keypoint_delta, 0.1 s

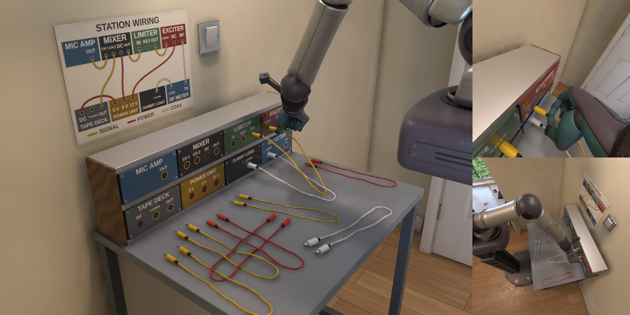R 121 468 1224, -35 91 21, 53 0 85, 0, tips 17 39 107, 19 51 108, 7 45 63, -10 43 56, -22 42 51. Base. Camera 594, -1 41 91, 100 3 0

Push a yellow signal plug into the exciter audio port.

R493499503t504523484i505480483m500500500r500500499l500500500
